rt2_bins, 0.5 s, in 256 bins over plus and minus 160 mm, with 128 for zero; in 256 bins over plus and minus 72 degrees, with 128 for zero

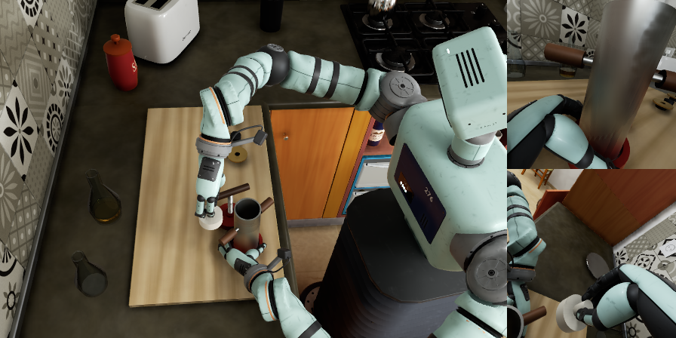R 542 -24 1157, 1 0 -100, 49 87 0, 9, tips 13 28 104, 17 50 105, 3 50 105. L 467 -49 947, -35 -77 -54, -91 42 -1, 72, tips 13 6 105, 18 -78 105, 4 -79 106. Base. Camera 595 449 1868, -17 -60 -78, -97 22 4

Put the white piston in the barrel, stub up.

0 68 109 127 129 128 134 255 128 128 128 128 129 128 128 129 129 128 128 128 128 128 128 77 128 128 128 128 128 128 128 128 128 128 128 128
